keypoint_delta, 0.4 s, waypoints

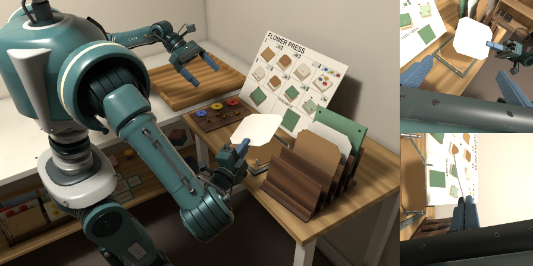R 88 678 844, 55 -18 82, -34 -94 2, 0. L -25 529 1032, 66 61 -44, -56 0 -83, 110. Base. Camera 793, -5 60 80, 100 9 0

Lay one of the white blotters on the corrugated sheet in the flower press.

R466527579563528437575535437 L500500500 B500500500
